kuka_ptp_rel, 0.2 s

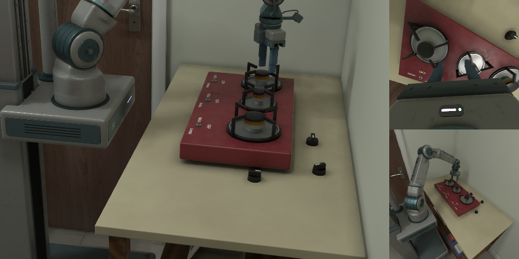R joints -47 40 -36 88 25 60 -26, 579 215 980, 0 0 -100, 51 -86 1, 51. Torso joints 521. Base. Camera 597 -1652 1627, -11 90 -42, 99 14 3

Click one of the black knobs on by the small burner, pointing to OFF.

PTP_REL {A1 4.82, A2 2.65, A3 -0.92, A4 -3.67, A5 1.66, A6 1.86, A7 3.10}
